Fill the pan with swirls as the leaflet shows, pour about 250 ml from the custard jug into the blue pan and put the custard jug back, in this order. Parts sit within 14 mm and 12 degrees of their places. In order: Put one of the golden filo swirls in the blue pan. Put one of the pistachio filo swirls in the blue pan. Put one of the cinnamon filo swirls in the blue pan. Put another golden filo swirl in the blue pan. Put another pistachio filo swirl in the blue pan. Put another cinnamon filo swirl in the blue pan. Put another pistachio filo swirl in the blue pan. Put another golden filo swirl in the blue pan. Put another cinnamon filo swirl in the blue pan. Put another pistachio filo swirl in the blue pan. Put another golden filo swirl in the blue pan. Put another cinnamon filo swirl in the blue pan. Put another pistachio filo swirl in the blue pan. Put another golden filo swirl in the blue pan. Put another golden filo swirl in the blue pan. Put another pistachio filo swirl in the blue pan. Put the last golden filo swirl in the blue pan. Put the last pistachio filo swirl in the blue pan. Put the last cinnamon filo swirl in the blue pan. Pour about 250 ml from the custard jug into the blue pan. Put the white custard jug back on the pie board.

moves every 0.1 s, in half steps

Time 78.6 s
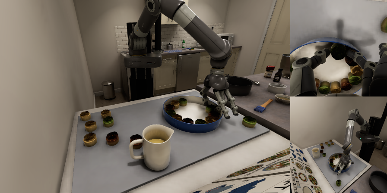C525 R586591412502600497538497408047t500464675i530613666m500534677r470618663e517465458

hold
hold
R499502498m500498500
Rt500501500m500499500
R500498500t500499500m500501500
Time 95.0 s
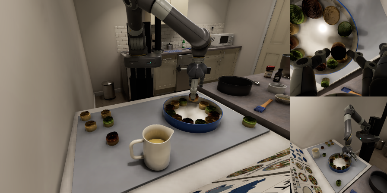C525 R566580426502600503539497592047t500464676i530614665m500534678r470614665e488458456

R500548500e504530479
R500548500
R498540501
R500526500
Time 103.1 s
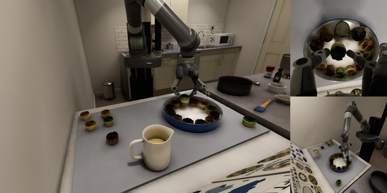C525 R552579422503600500600497508046t500464676i530614666m500533678r470614666e485449464

hold
R500518500
R503538501
R500548500
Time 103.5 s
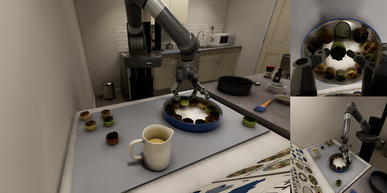C525 R552585422503600500600497508046t500464676i530614666m500533678r470614666e486451462

R500548500
R498540501
R500528500
R500514500
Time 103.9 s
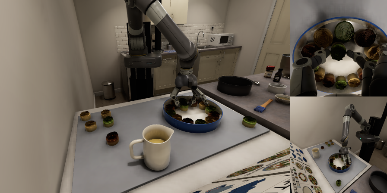C525 R552593422503600500600497508046t500464676i530614666m500533678r470614666e488455458

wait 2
Rm500498500
R500500500t500501500m500499500
Rt500499500m500501500
R500494500t500497500m500502500
R500474500t500496500m500504500
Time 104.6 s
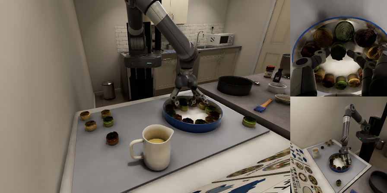C525 R552592422503600500600497508048t500463676i530614666m500534678r470614666e488455458

R494454500500502500500t500496500m500504500
R469446493500510500500i500504497m500504500r500504497
R441448483500516500500i500507494r500507494
R416468474502524499500i500508493r500508493
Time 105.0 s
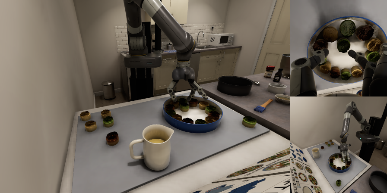C525 R546581420504600499600496502056t500459676i530617663m500539678r470617663e483448464

R402490471502528499500i500507495r500507495
R397500471502530499500r500505496e445494514
R397500471501530502500i500503498e450496514
R395500470501528502500
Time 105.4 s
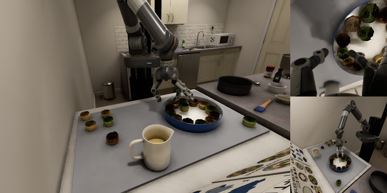C525 R523580413504600499598496479057t500459676i530624657m500539678r470624657e471446468

R397500471500528500500
R397500471500530500500
R396500469501530502500
R396500469501530502500
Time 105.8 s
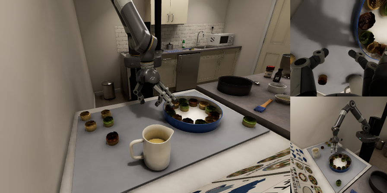C525 R503580407504600499592496460057t500459676i530625657m500539678r470624657e461445471

R397502471500528500500
R397500471498528501500
R397500471500530500500
R399500470500530500500
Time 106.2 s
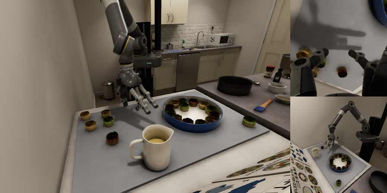C525 R477580399504600498579496438057t500459676i530625657m500539678r470624657e453447473

R397502471501530502500e461518501
R397500471499528503500
R397500471498528501500
R397500471500528500500
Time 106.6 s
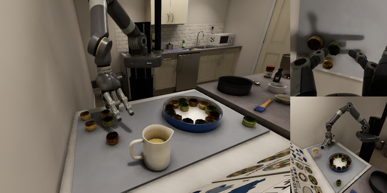C525 R454580392503600497563496422057t500459676i530625657m500539678r470624657e445452473

R397502471500530500500
R404516472498528501500
R417532476499524503500
R451544486501514502500
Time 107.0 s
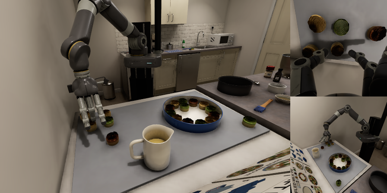C525 R433584386502600497545497411057t500459676i530625657m500539678r470624657e439459470

R484546493
R502528499
hold
R500500500498500501500
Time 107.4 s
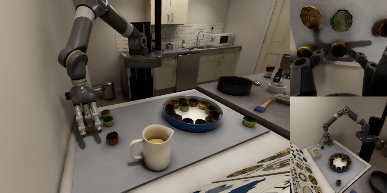C525 R431590385502600497543497410057t500459676i530625657m500539678r470624657e438463467

R500500500
R500502500t500504500m500496500
R500514500t500505500m500495500
R498526501m500495500
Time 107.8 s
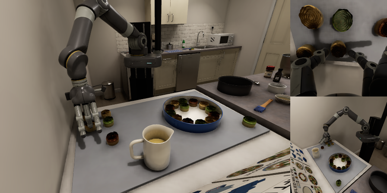C525 R431592385502600497543497410052t500461676i530625657m500536678r470624657e437464467

R497520499t500505500m500495500
R500506500t500501500m500499500
R501498502t500502500i500498502m500495499r500497503
R500492500i500496503r500495505
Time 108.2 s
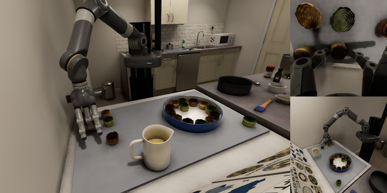C525 R431594386502600497543497410049t500463676i530624657m500535678r470624657e437465466

R500474500i500495504r500493506
R504454500t500503499r500495504
R519432505500502500500i500494505
R538420508i500494505r500497502e520450528
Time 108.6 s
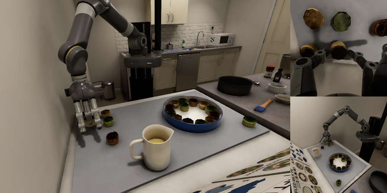C525 R432584386502600497542496410048t500463676i530619662m500534678r470617663e439459469

R566440514500504500500
R590472519500508500500i500498501r500496502
R605490520502508499500
R606496521502508499500
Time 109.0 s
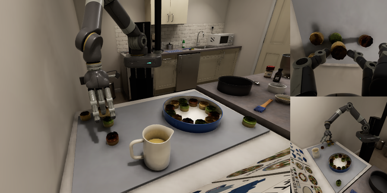C525 R448576389501600496539496408047t500464676i530614666m500534678r470613666e448450473

R603500525502508499500i500499500
R603500525500508500500
R604500522500508500500
R604498522500508500500
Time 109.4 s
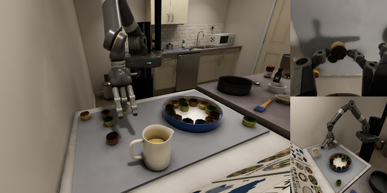C525 R471576395501600496533496406047t500464675i530613666m500534678r470613666e459444473

R604500522501508497500
R604500522501508497500e540492497
R602500523500508500500e544494497
R602498523500508500500e549494497
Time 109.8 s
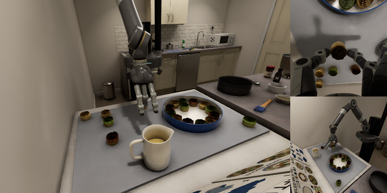C525 R497576400501600497525496403046t500464675i530613666m500534678r470613666e470442473

R605498524500506500500e550496495
R604500522499506498500
R604500522501508497500
R602500523502508499500
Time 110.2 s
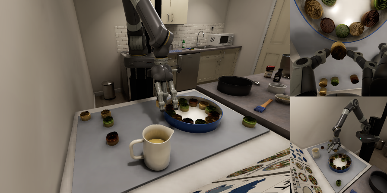C525 R518576405501600496520496402046t500464675i530613666m500533678r470613666e481441472

R602502523500508500500
R597504521499508498500
R573514515499506498500
R545520510
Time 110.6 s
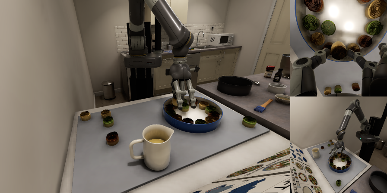C525 R541577410501600497514497401046t500464675i530613666m500533678r470613666e492443470

R521514504
hold
R498500501500500500500
hold
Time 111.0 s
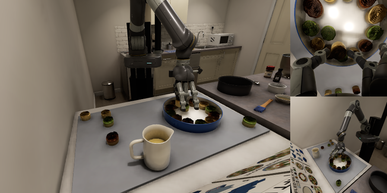C525 R543579411501600497513497401046t500464675i530613666m500533678r470613666e494444469

R500502500
R500518500
R500536500
R500546500
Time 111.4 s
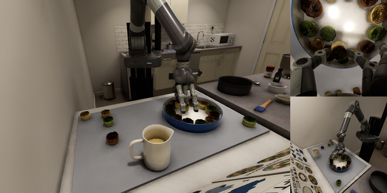C525 R544583411501600497514497401046t500464675i530613666m500533678r470613666e495447467

R500548500
R500540500
R500528500
R501514502
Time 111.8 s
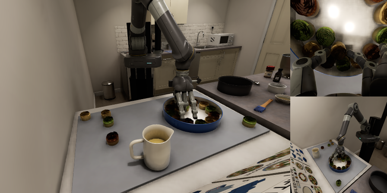C525 R544592411501600497514497401046t500464675i530613666m500533678r470613666e497451463

hold
R498498501
hold
hold
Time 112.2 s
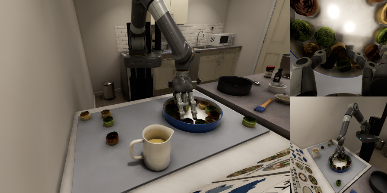C525 R544593411501600497514497401046t500464675i530613666m500533678r470613666e497451463

hold
R500500500t500501500m500498500
R500502500t500501500m500499500
R500500500t500498500m500502500
R500492500t500497500m500503500
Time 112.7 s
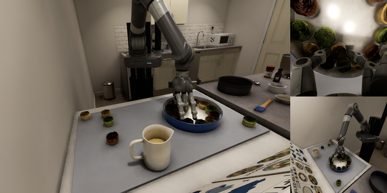C525 R544593411501600497514497401048t500463675i530613666m500535678r470613666e497451463

R500474500t500495500m500504500
R494456500i500501499m500504500r500501499e483478518
R468446500500498500500i500507496r500507496e466468527
R436446498500494500500i500508495r500508495e453464532
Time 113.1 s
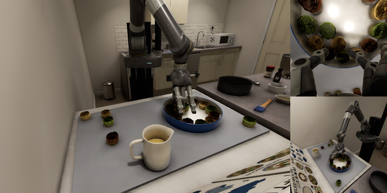C525 R539583411501600496515496401056t500459675i530618663m500538678r470618663e493446467

R409466499500492500500i500508494r500508494e444472527
R395490498501490502500i500504496r500504496e440482518
R392502499503488501500i500504497r500505496
R392502499502488499500i500505496
